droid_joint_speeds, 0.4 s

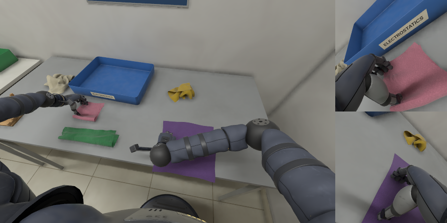R joints 63 3 -110 105 22 -91 111, 383 80 14, 1 0 -100, 100 3 1, 90, tips 15 -6 125, 21 99 125, 4 99 125, -13 99 122, -28 98 105. L joints 68 70 -107 59 130 -19 -35, 535 605 16, 1 0 -100, -100 -3 -1, 66, tips 15 -8 125, 21 -89 126, 4 -90 125, -12 -87 121, -28 -88 109. Torso joints 788. Base. Head 10 52. Camera 123 13 642, 61 11 -79, 17 -98 0

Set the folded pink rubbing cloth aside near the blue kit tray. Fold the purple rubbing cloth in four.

[0.00, 0.00, 0.00, 0.01, 0.00, 0.00, 0.00, 0.06, 0.000, 0.000, 0.000, 0.000, 0.000, 0.000, 0.000, 0.000, 0.000, 0.000, 0.000, 0.000, 0.000, 0.000, 0.000, 0.03, 0.02, -0.02, 0.03, -0.04, 0.00, 0.04, 0.44, -0.001, 0.000, -0.001, 0.000, 0.005, 0.000, 0.000, 0.009, 0.000, 0.000, 0.016, 0.000, 0.000, 0.016, 0.001, 0.000, 0.000, 0.000, 0.000, 0.00, 0.00]
